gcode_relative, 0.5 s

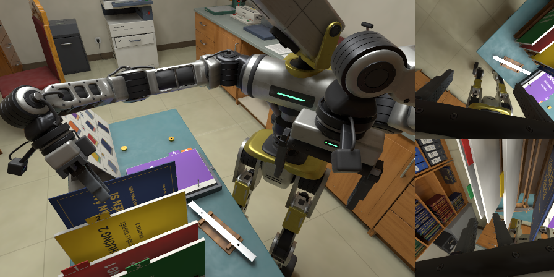R 557 -225 349, -5 59 -80, -42 -74 -52, 30. L 383 128 433, 0 0 -100, 0 -100 0, 110. Base. Camera 707 123 755, -65 -41 -64, -54 84 1

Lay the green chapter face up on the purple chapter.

T1 G91 G1 X33.0 Y87.6 Z-41.8 A-28.1 B-0.1 C-6.1 S29.8
